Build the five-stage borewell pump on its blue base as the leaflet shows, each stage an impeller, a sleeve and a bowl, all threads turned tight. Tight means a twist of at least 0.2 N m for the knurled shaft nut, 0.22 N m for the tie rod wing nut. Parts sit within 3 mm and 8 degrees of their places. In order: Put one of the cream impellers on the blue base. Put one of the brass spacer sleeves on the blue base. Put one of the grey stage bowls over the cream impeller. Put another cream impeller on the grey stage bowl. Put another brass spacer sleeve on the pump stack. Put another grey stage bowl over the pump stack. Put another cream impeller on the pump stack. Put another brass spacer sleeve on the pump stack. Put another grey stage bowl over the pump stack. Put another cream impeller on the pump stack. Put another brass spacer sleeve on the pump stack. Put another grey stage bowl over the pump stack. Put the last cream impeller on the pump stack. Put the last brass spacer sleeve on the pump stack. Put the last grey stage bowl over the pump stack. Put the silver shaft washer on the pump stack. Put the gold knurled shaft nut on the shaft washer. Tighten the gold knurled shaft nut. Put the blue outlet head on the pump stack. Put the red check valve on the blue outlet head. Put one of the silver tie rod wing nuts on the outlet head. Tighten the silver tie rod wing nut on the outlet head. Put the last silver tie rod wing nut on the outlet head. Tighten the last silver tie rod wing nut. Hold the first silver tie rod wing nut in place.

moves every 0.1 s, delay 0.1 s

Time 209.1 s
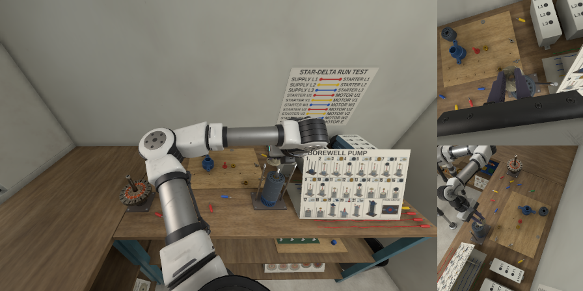C536 R552592354500582558600500500018e462554324

R508504488
hold
hold
hold
R501506500500501500500
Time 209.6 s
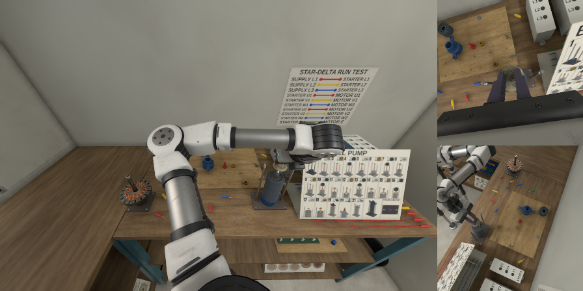C536 R554593351500582557600500500018e464554325

R501513501
R500519501
R500521500
R500523500
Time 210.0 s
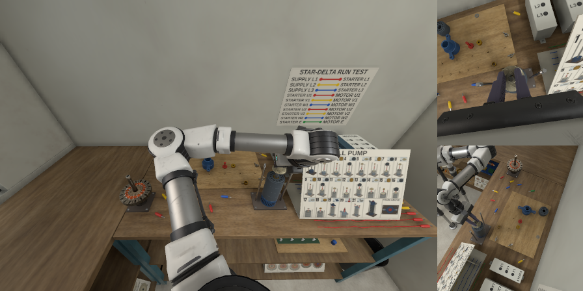C536 R554598351500582557600500499018e464556326

R500523500
R500521500
R500517500500501500514
R500508500
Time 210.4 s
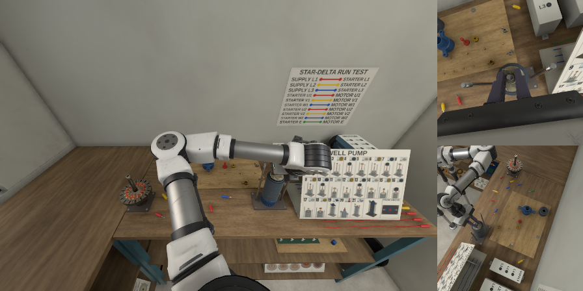C536 R554607351500582557600500499018e464560327

hold
hold
hold
hold
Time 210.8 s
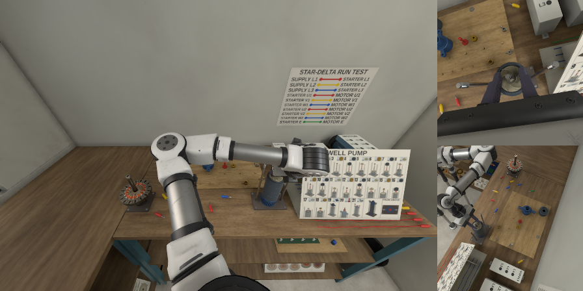C536 R554608351500582557600500499032e464560327

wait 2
R499490492
R497479483500503500500
R491469472500510500500
R482467469499516500500e466498482
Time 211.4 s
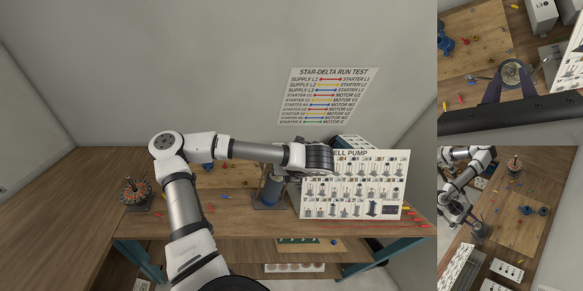C536 R553603347502582557600500496032e463558326

R468479475499522500500
R459498486499526501500
R457520500500529501500
R463534511500531500503
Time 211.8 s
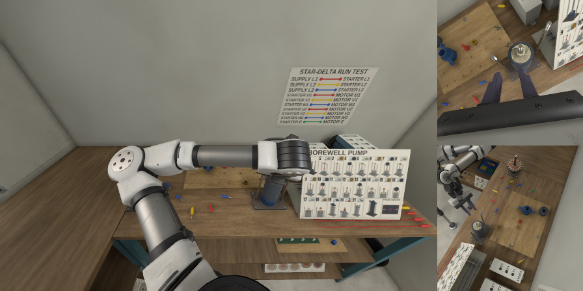C536 R541596338520582554594500465032e444563315

R472544520499531500500
R480547526499531500500
R488549529500531501500
R493549531500532500500
